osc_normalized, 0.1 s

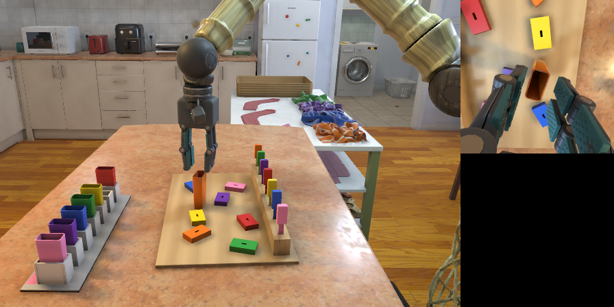R 598 -571 126, 0 1 -100, 60 -80 0, 36. Base. Camera 1112 126 454, -62 -71 -34, -75 66 1

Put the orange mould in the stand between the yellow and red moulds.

[-0.004, 0.000, -0.066, -0.011, 0.008, 0.003, 0.36, 0.000, 0.000, 0.000]
